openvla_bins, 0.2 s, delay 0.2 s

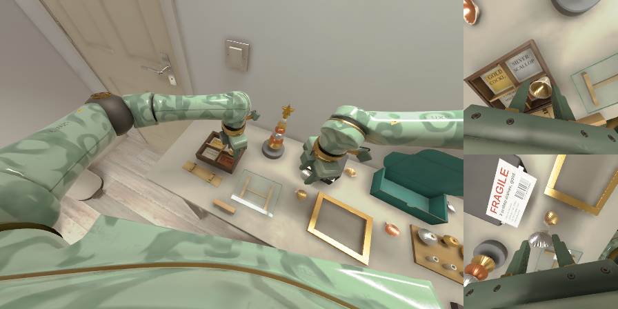R 235 62 489, 1 55 83, 5 83 -55, 41. L 6 -14 583, -1 53 85, 38 78 -49, 39. Base. Camera 552, 0 -55 -84

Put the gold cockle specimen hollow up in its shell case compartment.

109 126 132 128 114 107 89 109 109 140 128 100 83 84 128 128 128
